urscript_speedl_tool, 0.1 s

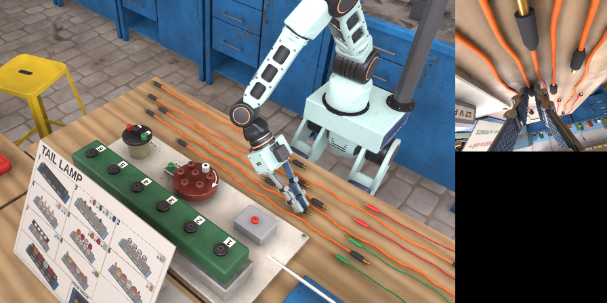R 210 882 755, 53 71 -46, 65 0 76, 14. Base. Camera 905, 2 68 73, 100 -2 0

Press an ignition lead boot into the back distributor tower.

speedl(in_tool([-0.017, -0.009, -0.026, -0.02, 0.03, 0.01]), a=5)
rq_move(255)
set_base([0.000, 0.000, 0.00])
